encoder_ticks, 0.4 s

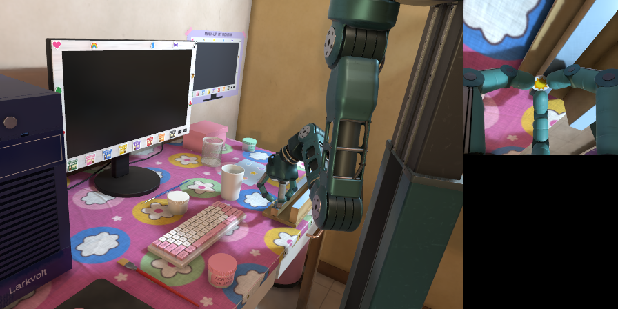R joints 77 -24 138 33 -89 129, 180 -165 37, 0 0 -100, -94 33 0, 17, tips 0 -17 136, 14 8 137, -14 8 137. Torso joints 638. Base. Camera 188 798 548, 14 -92 -36, -98 -19 11
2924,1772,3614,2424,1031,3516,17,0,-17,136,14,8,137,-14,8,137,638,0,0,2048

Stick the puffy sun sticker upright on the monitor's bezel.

2916,1877,3660,2505,855,3475,2,0,-16,135,11,6,135,-10,6,135,638,0,0,2048
